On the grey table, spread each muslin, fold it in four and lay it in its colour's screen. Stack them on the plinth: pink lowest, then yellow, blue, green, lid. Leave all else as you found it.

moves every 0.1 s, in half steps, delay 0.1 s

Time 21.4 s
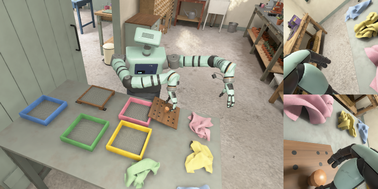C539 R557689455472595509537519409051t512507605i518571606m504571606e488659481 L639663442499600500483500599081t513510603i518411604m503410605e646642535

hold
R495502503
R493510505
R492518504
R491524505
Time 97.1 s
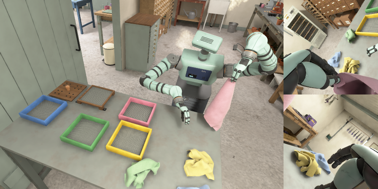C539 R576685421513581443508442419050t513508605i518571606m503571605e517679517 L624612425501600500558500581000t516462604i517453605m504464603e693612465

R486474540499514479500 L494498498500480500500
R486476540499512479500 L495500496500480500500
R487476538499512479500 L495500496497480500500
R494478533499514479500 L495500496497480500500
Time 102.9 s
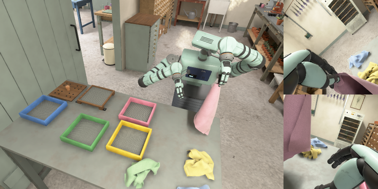C539 R577669461537582457463471412050t513508605i518571606m503571605e515687524 L605615418496598480517521596000t516461604i517452605m504467602e677608468

R486502511501480514500 L478500505497526503500
R486502511503480513500 L476498504497526503500
R484502513504480514500 L477498502496528505500
R484502513503480515500 L477500502496528505500
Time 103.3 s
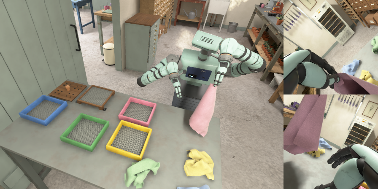C539 R573671464534587464480470407050t513508605i518571606m503571605e512688529 L599615419490597478536524590000t516461604i517452605m504467601e677612465

R486502511501478514500 L479500504496528502500
R486502511501478514500 L479500504496528502500
R486502511501480514500 L476498504496528505500
R486502511504480514500e498508509 L477500502497528503500
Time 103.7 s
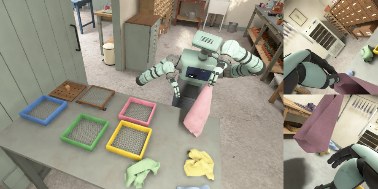C539 R570672466530590470497470405050t513508605i518571606m503571605e511689532 L594616419485596478552526581000t516461604i517452605m504467601e677614463

R486502511504480514500 L477500502497528503500
R486502511501480514500 L477500502496528505500
R486502511501480514500 L477498502496528505500
R486502511503478515500 L477498502497528503500
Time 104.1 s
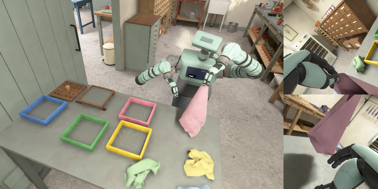C539 R566673469525594476515472405050t513508605i518571606m503571605e510689535 L588616419478595480567530568000t516461604i517452605m504467601e675619461

R486504511503478515500 L477500502496528502500
R486504511501480514500 L479500504495528503500
R486502511501480514500 L479500504497526503500
R488500511503482513500 L485500503497524503500
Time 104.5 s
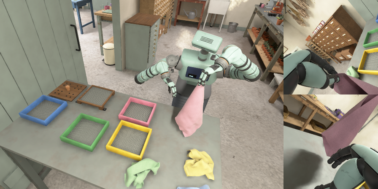C539 R562675471518597482533476409050t513508605i518571606m503571605e508689537 L582617419472595483580533551000t516461604i517452605m504467601e672623459

R494498508502490507500 L501508508500516500500
R500498503500496503500 L518514512503504497500
L529516516501500496500
R503496503 L530518514502500494500
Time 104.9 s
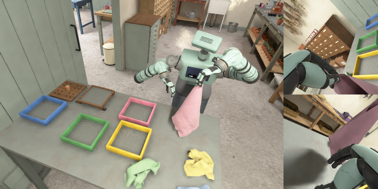C539 R560676472514598484542480412050t513508605i518571606m503571605e508688538 L581619421471595486585532541000t516461604i517452605m504467601e672625458

L530518514504500495500
L527516514504500495500
L527516514504500495500
L527518514502500494500
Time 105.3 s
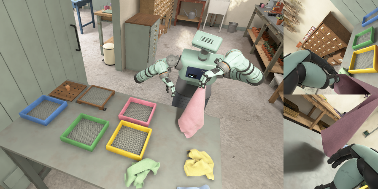C539 R560675472514598484542480412050t513508605i518571606m503571605e508688538 L588624424475596488586528542000t516461604i517452605m504467601e680628456

L527518514502502494500
L527520514504502495500
L526520513504500495500
L526520513502500494500
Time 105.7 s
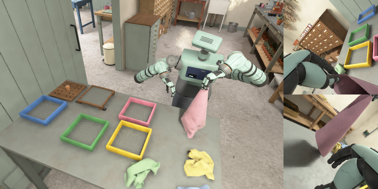C539 R560675472514598484542480412050t513508605i518571606m503571605e508688538 L594629426478597490587524542000t516461604i517452605m504467601e686629455

L524520515502500494500
L524520515504500495500
L524518515504500495500
L526518513
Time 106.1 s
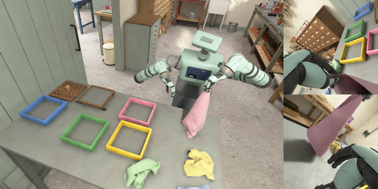C539 R560675472514598484542480412050t513508605i518571606m503571605e508688538 L598634429481598491588521543000t516461604i517452605m504467601e690631455

L526520513501502496500
L526520513502502494500
L526520513504500495500
L524520515504500495500
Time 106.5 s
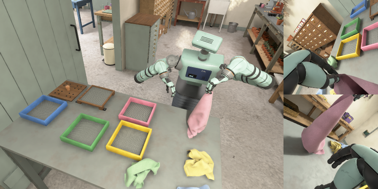C539 R560675472514598484542480412050t513508605i518571606m503571605e508688538 L604639432485599492589517543000t516461604i517452605m504467601e698633455

L524520515504500495500
L526520513502500494500
L526520513
L523520513503500497500
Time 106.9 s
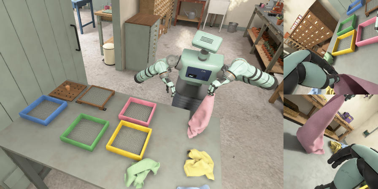C539 R560675472514598484542480412050t513508605i518571606m503571605e508688538 L609644434488599494589513543000t516461604i517452605m504467601e702634456

L523518513504500495500
L524518512502500494500
L520514511
L514510509503500497500
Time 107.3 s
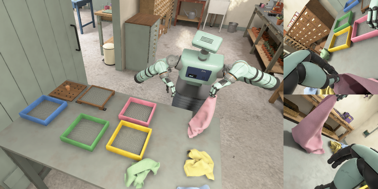C539 R560675472514598484542480412050t513508605i518571606m503571605e508688538 L614649437491600495589510544000t516460604i517452605m504467601e708636457

hold
hold
hold
hold
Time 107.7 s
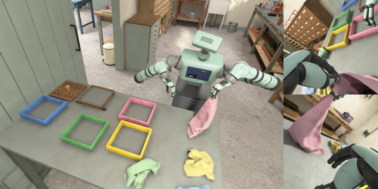C539 R560675472514598484542480412050t513508605i518571606m503571605e508688538 L616650437492600497590508544000t516460604i517452605m504467601e708636457

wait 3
R508498499502500501500e507504488 L504502495
R517500498502500504500e509500479 L504506488
R527502496503500505500 L505508478500502497500
R532502492503500505500 L506512474
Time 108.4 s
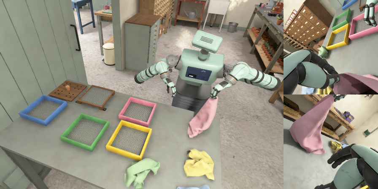C539 R562676472512598485543481411050t513508605i518571606m503571605e508687536 L616651436492600497590508544000t516460604i517452605m504467601e708637457

R532502492503500505500 L504512473
R533502494503502505500 L504512473
R535500495503502505500 L506514474501500498500
R533500494503500505500 L507514472e491506495
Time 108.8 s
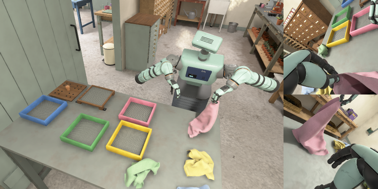C539 R569677470507599488542487410050t513508605i518571606m503571605e510682528 L617655428494600497590507543000t516460604i517452605m504467601e707640456

R531502494505500504500 L504514473500500497500
R529502496503500503500e518500471 L503516477
R525504495503502503500 L502522478500500497500
R521504494503504503500 L501524480
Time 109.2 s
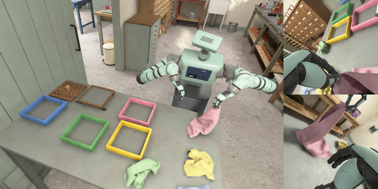C539 R575678468504600491543490410050t513508605i518571606m503571605e513680524 L618659423495600498590505543000t516460604i517452605m504467601e706641455

R519502495 L501524483
R521502496503502500500 L503524484501500498500
R519502495504504501500 L503524484
R519504495503504503500 L501526483
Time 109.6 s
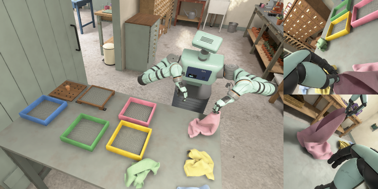C539 R580680466503600494540494409050t513508605i518571606m503571605e516678519 L618666418497600499590503543000t516460604i517452605m504467601e705645454

R519504495503502503500 L501524483500500497500
R518504497504502501500 L501524483
R518502497503504500500 L501524483
R519504495502504501500 L501524483
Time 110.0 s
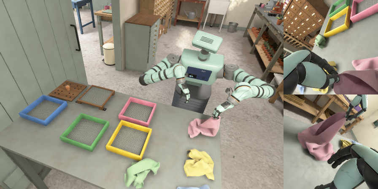C539 R584681465501600497538497408050t513508605i518571606m503571605e518677516 L618671414498600499590502543000t516460604i517452605m504467601e704648453

R521504496503504503500 L501526483500500497500
R519502495e519504482 L501524483
R515500497503502500500 L502518488501500498500
R510500500 L501512493
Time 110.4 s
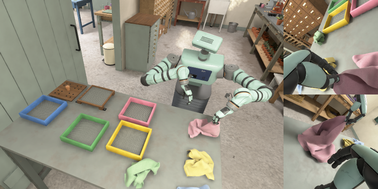C539 R588683463500600500536500407050t513508605i518571606m503571605e521675511 L618678409500600499590501543000t516460603i517452605m504467601e702652452

hold
R502498501500500500500
hold
hold
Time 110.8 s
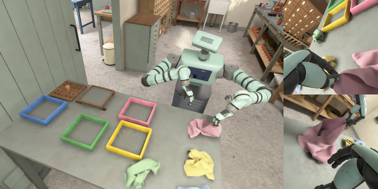C539 R589683463500600500535500406050t513508605i518571606m503571605e522675511 L618679408500600500590500543000t516460603i517452605m504467601e702652452

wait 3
L499496502
hold
hold
L500496503
hold
R506502499500496500500t500506500i500495500m500494500
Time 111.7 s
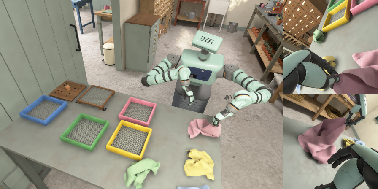C539 R589683463500600500535500406050t513508605i518571606m503571605e522675511 L618679408500600500590500543000t516460603i517452605m504467601e702652452

R521510494500490500500t500511500i500489500m500489500
R537520486502480501500t500513500i500489500m500488500
R549528481502472501500t500511500i500488500m500488500
R556532479500470500500t500511500i500488500m500489500e556550476
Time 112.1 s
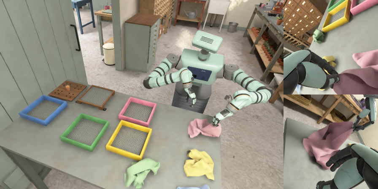C539 R597688460499600502548502412026t513520605i518559606m503559605e528681507 L618679408500600500590500543000t516460603i517452605m504467601e702652452

R557532477499470502500t500503499i500496499m500498499e559550478
R557534477499468502500t501513496i500490497m500495498e559542481
R559534478500468500500t500502500i500497500m500498500e559536484
R556534479500470500500t500505499i500496499m500497500e558532485
